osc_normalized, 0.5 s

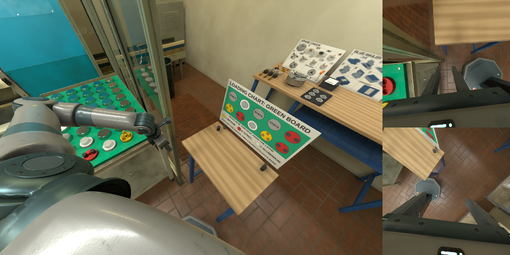R 333 -359 484, 0 0 -100, 0 -100 0, 128. L 429 326 114, 24 -11 -97, -43 -91 0, 38. Base. Head 25 50. Camera 123 33 763, 58 27 -77, 42 -91 0

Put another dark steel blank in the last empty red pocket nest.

[0.001, -0.004, -0.001, 0.000, 0.000, 0.000, -1.00, 0.195, -0.735, 0.005, -0.011, 0.000, -0.019, 0.41, 0.000, 0.000, 0.000, 0.000, 0.000]
